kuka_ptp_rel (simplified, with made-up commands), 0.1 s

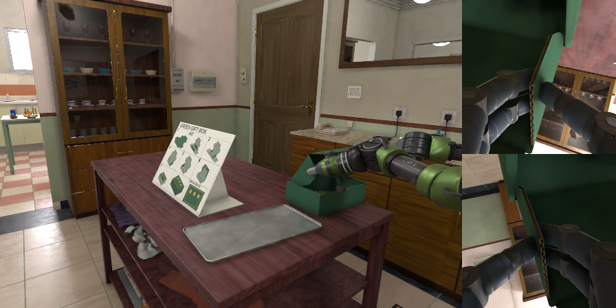R joints -29 -18 111 -61 -62 -27, 521 -105 149, 88 25 -41, -20 97 14, 0, tips 0 -8 144, 12 5 145, -12 6 146. L joints -26 -19 112 -59 -58 -29, 524 118 149, 87 -27 -41, 23 96 -15, 0, tips 0 7 144, 12 -7 147, -12 -7 146. Torso joints 694. Base. Camera -118 848 431, 83 -51 -24, -53 -85 1

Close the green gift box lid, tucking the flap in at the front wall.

R: PTP_REL {A1 0.28, A2 -0.56, A3 -1.96, A4 -5.12, A5 2.64, A6 3.28}
R: GRIP(0.3)
L: PTP_REL {A1 0.44, A2 -0.73, A3 -1.54, A4 -5.23, A5 2.74, A6 3.30}
L: SET_index({index_x 0.0, index_y 1.0, index_z -0.7})
